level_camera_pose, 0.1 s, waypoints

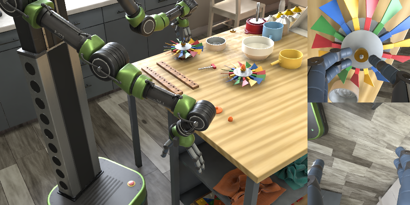R 48 879 913, 0 100 0, 85 0 -53, 126, tips 0 -75 146, 12 74 147, -12 74 147. L 124 898 1956, 4 100 -5, -61 7 79, 30, tips 0 27 144, 12 -20 145, -12 -20 145. Base. Camera 1810, -3 56 82, 100 6 0
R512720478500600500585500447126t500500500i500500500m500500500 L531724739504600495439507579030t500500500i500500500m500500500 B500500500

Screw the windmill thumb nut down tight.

L531726741505600496419506558035t500500501i500494501m500494501
